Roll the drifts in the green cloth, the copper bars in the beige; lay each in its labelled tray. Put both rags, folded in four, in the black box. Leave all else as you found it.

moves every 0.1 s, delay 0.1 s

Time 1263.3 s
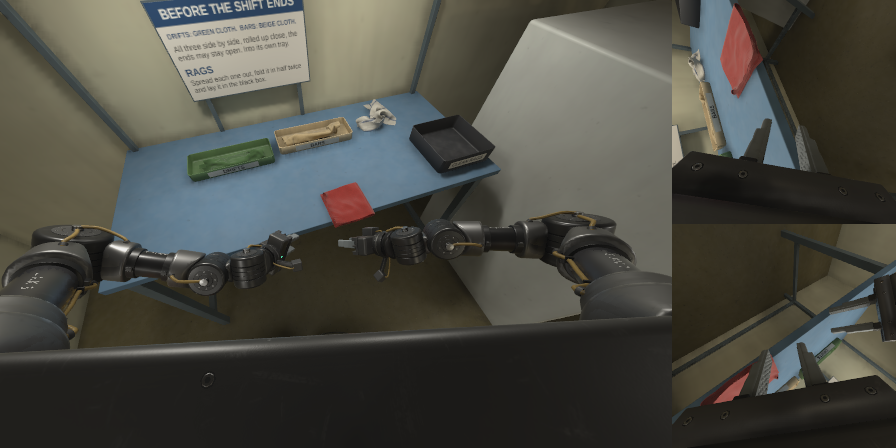C557 R508655335433562540426445462036e619598302 L468658336528567569467574442035e380599295 E497557

R517506515495514513500 L521504508507492497500
R518506515495514513500 L521505508507492497503e546532503
R518507516495513512503 L521504508507492498500e547529501
R518506516495513512500 L521504508507492498500e546531493
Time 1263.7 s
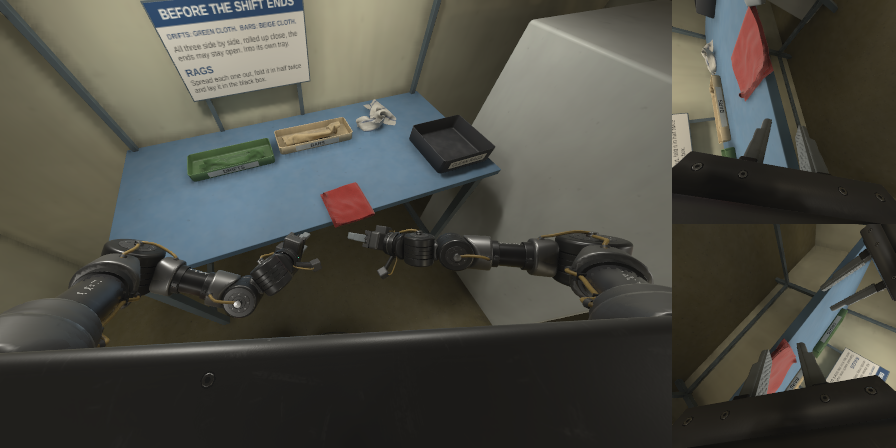C557 R516657342431553550432429481039e623602294 L477660339522559577476580445037e397612295 E497557

R517506515495514513500 L521504508508492497500e543533484
R518506515495514513500 L521504507508492497500e540531480
R518507515495514513500 L521503507507492498500e539528478
R518507515495514512500 L521503507507492498500e537525477
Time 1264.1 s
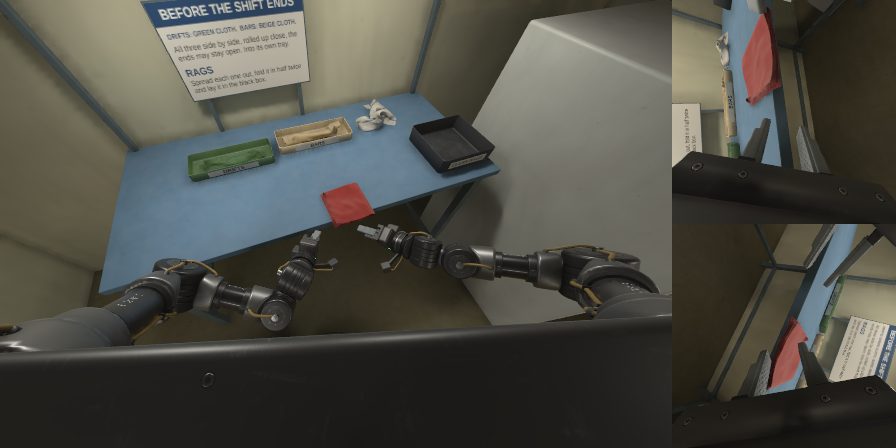C557 R523660349433544560445417500039e625605287 L486662342515551585485586451038e414625288 E497557

R518507515495514512500 L521504507507492497503e537522477
R519507516495514512503 L521504507507492497500e537518479
R518506515495513512500 L520503507507492497500e537514480
R519507515495514513500 L521503506507492497500e538512480
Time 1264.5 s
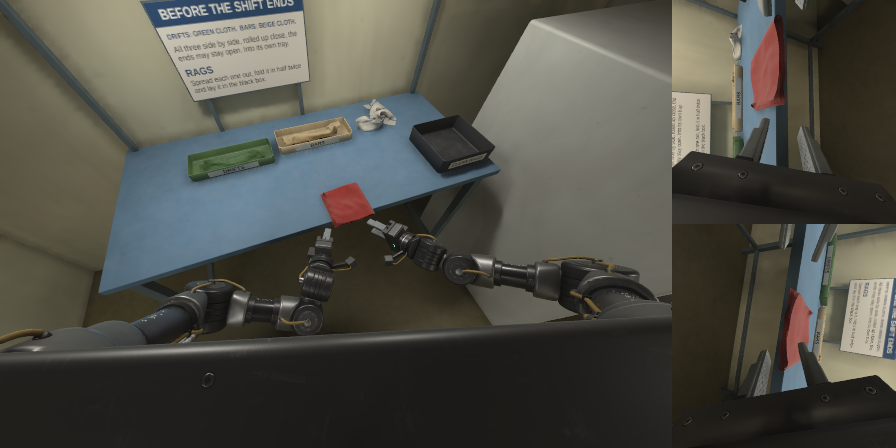C557 R531663355439538569462409516042e625609283 L495664345507542591495591458041e430633279 E497557

R519507515495514513500 L521504506506493497500e538510479
R518507514495513511500 L519504505506493498500e536507480
R511504509497508507500 L512502503e524503487
Le509501496
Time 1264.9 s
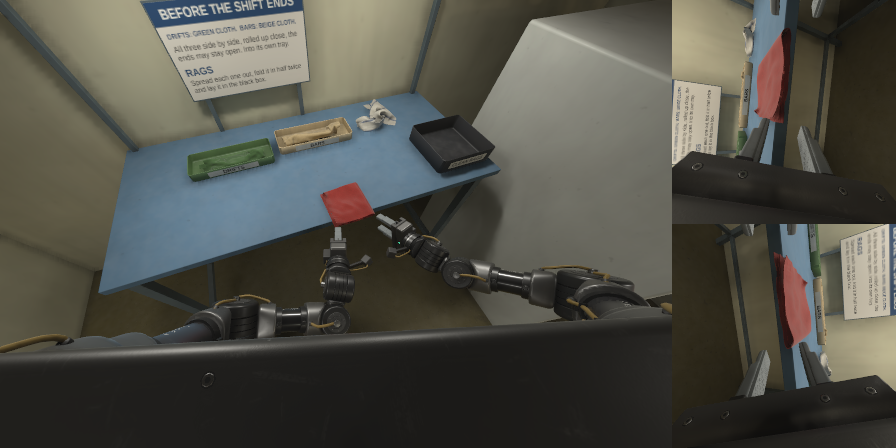C557 R538665361446533577481406527042e624612280 L502665347499535594501594465041e444636271 E497557

hold
R499500500 L499501500500500499500
hold
hold
